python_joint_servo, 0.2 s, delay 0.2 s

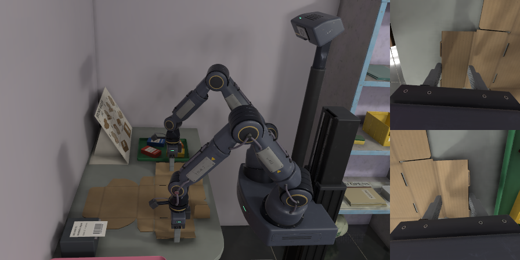R joints -17 44 -42 102 20 39 -31, 460 -289 37, 0 7 -100, 0 -100 -7, 57. L joints -11 42 -11 105 -15 36 14, 460 172 37, 0 -7 -100, 0 -100 7, 55. Torso joints 507. Base. Camera 552 1126 908, -12 -90 -43, -99 10 7
right.servo_j([-0.289, 0.773, -0.736, 1.779, 0.352, 0.684, -0.533])
right.gripper.move(0.057)
left.servo_j([-0.187, 0.726, -0.200, 1.826, -0.261, 0.624, 0.248])
left.gripper.move(0.055)
torso.move(0.507)
base.move(0.000, 0.000, 0.000)

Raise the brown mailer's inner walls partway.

right.servo_j([-0.454, 0.688, -0.805, 1.789, 0.290, 0.791, -0.407])
right.gripper.move(0.056)
left.servo_j([-0.291, 0.641, -0.188, 1.804, -0.244, 0.757, 0.316])
